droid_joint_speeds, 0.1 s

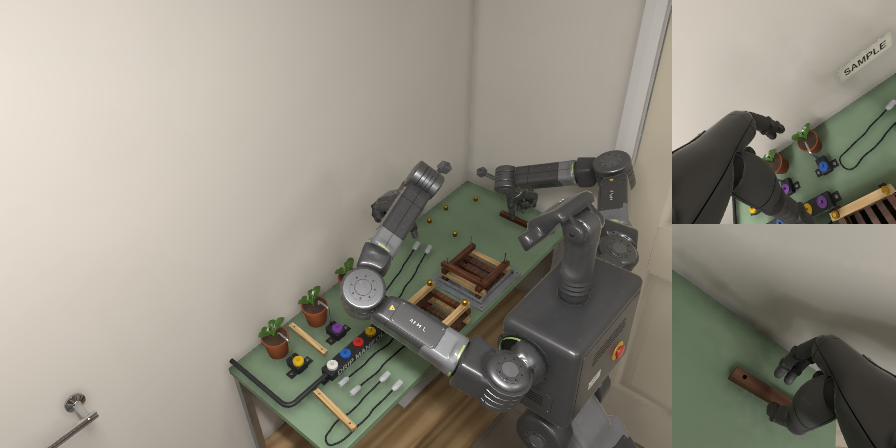R joints 106 67 -123 89 62 -86 118, 452 -548 43, 0 0 -100, -2 -100 0, 29, tips 15 25 125, 24 69 126, 6 69 126, -10 41 66, -21 39 59. L joints 109 15 -73 92 71 -102 72, 484 -4 328, 0 0 -100, -100 0 0, 96, tips 15 12 123, 23 -106 124, 6 -106 125, -10 -40 66, -21 -39 60. Torso joints 311. Base. Camera -375 939 1391, 59 -51 -63, -71 -70 -10

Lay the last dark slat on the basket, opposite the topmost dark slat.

[-0.14, -0.02, 0.00, -0.03, -0.04, 0.11, 0.08, 0.81, 0.000, 0.020, 0.000, 0.000, -0.030, 0.000, 0.000, -0.030, 0.000, 0.000, 0.000, 0.000, 0.000, 0.000, 0.000, 0.00, 0.00, 0.00, 0.00, 0.00, 0.00, 0.00, 0.00, 0.000, 0.000, 0.000, 0.000, 0.000, 0.000, 0.000, 0.000, 0.000, 0.000, 0.000, 0.000, 0.000, 0.000, 0.000, 0.000, 0.000, 0.000, 0.00]
